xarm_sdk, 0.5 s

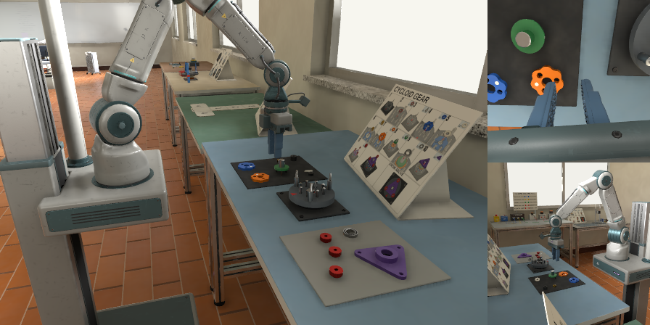R 490 -47 102, 0 -1 -100, 12 -99 1, 28. Base. Camera 150 -957 441, 24 90 -36, 96 -26 -1
arm.set_servo_cartesian([490.3, -47.3, 102.5, 179.6, 0.2, 6.7])
arm.set_gripper_position(216)
base.move(0.0, 0.0, 0.0)

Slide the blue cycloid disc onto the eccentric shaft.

arm.set_servo_cartesian([448.8, 75.9, 84.6, 179.6, 0.1, 13.0])
